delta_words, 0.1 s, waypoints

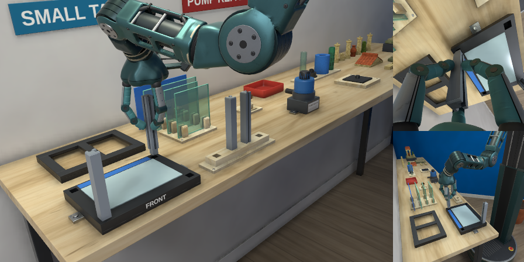R -120 280 741, 0 100 0, -32 0 -95, 16, tips 0 -17 152, 12 7 151, -15 9 152. Base. Camera 1238, -2 38 92, 100 6 0

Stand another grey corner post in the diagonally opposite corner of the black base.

R down 2 near 2 tipaway 1 tipleft 1 close 15t500510496i492495496m510492494 B500500500
